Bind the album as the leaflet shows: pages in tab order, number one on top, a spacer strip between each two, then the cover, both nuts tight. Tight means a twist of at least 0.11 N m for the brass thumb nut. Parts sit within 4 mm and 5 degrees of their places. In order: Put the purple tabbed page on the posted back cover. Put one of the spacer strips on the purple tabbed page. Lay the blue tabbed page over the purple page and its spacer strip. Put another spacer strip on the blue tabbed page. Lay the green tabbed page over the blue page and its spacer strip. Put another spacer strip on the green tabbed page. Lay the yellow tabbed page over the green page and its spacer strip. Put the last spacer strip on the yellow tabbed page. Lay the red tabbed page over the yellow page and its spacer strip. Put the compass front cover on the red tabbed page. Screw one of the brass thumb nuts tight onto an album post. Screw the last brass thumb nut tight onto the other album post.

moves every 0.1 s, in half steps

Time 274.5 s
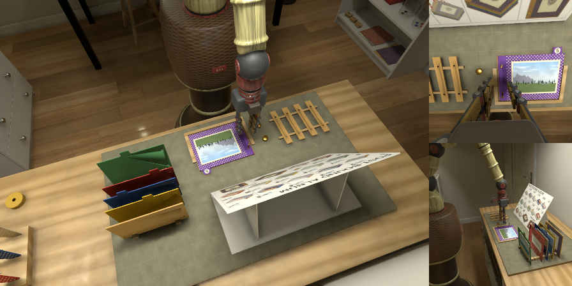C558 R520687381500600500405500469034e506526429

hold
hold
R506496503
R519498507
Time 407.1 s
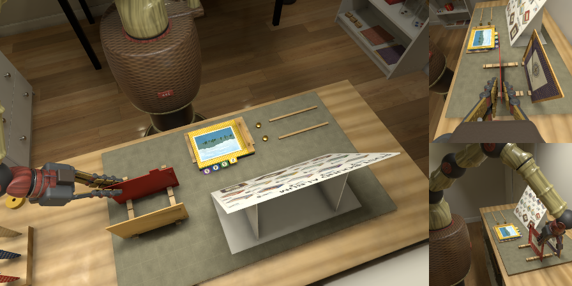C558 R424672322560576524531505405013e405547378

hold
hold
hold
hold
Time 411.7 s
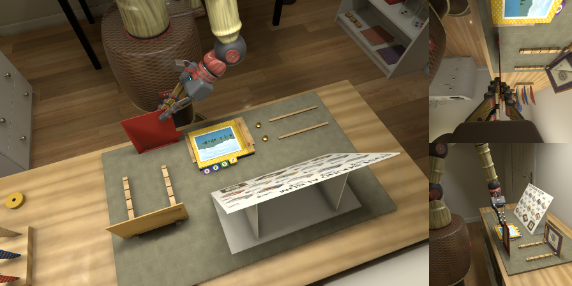C558 R456661376427564476532500405003e480520421

hold
hold
hold
R496496501501500496500
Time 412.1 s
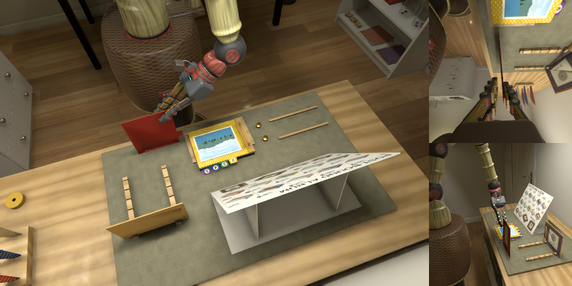C558 R456661376427564476532500405014e480520421

R494496501501500492500
R490496500505500481500
R486496498509500471500
R485494495510500463500
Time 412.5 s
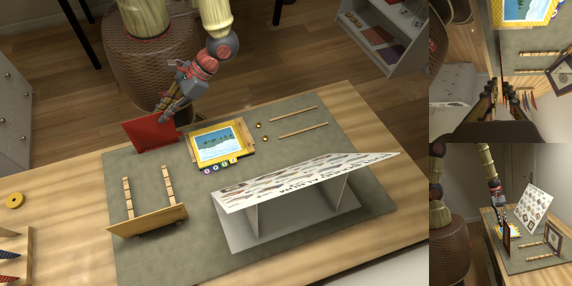C558 R454661375435573478532500405014e473515423

R485494495513500462500
R484494497513500462500
R485494495513500462500
R485496495513500462500
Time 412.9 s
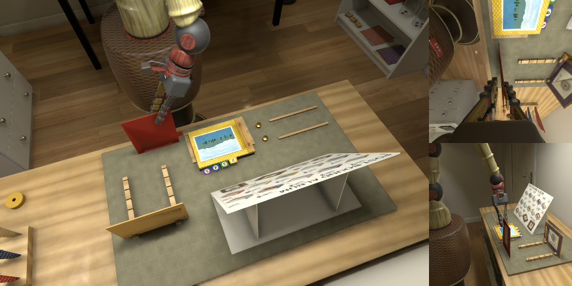C558 R451661375457589486532500405014e458507427

R485494495513500460500
R482494497513500462500
R483492495511500461500
R483494495513500462500
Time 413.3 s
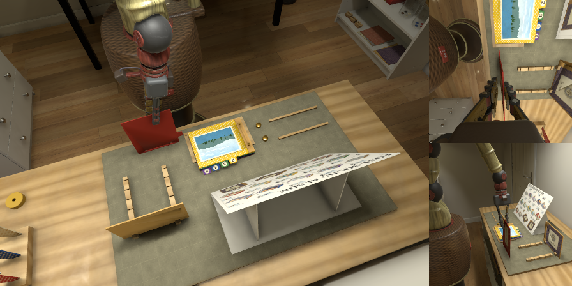C558 R449660374482598494532500405014e447502429

R481494495513500462500
R481496495513500462500
R482496497513500462500
R484496497513500462500
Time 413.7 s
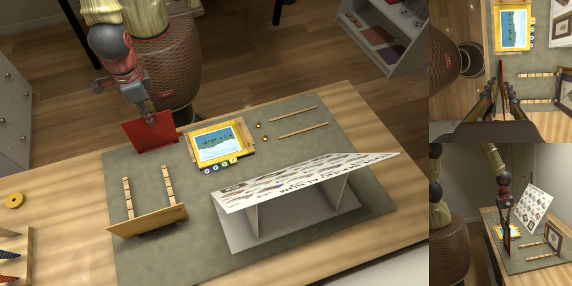C558 R446660373509600503531500405014e437502425

R486494500513498462500
R486494498510498463500
R488494500510500465500
R492496499508500475500
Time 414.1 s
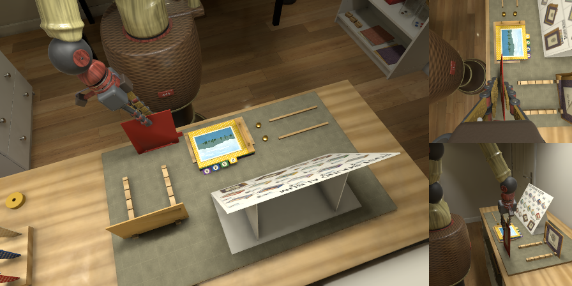C558 R443659372534593511531500405014e427506419

R496496499504500487500
R500496502501500494500
hold
hold
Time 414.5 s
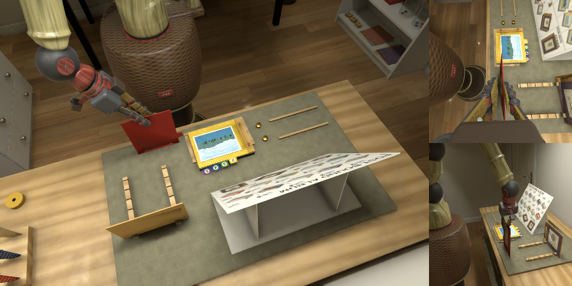C558 R443659371541590513531500405014e425507417

R502498502500498500486
Re501494482
hold
Re501492484
